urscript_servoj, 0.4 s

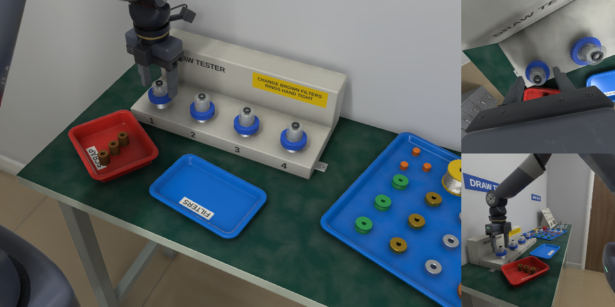R joints -11 57 66 0 57 -168, 606 109 84, 0 1 -100, -3 -100 -1, 61. Torso joints 537. Base. Camera -19 -460 722, 60 37 -71, 53 -85 0
servoj([-0.1944, 0.9959, 1.1498, 0.0073, 0.9902, -2.9240])
rq_move(113)
set_torso([0.537])
set_base([0.000, 0.000, 0.0000])

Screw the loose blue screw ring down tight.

servoj([-0.1927, 1.0292, 1.1468, 0.0075, 0.9598, -2.9261])
set_base([0.000, 0.000, -0.0002])
